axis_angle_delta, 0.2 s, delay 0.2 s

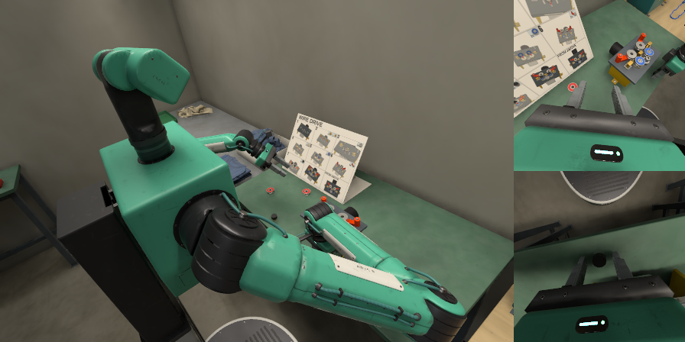R 404 -101 24, 0 1 -100, 2 100 1, 50. L 515 214 198, 46 -59 -66, -79 -61 0, 50. Base. Camera -4 -575 851, 37 74 -56, 82 -54 -18

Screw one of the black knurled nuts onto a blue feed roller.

right position: 0.0 0.0 0.0; rotation: -0.76 0.01 0.65 0.6; gripper: 2.0
left position: 0.0 0.0 0.0
base: 0.0 0.0 0.0
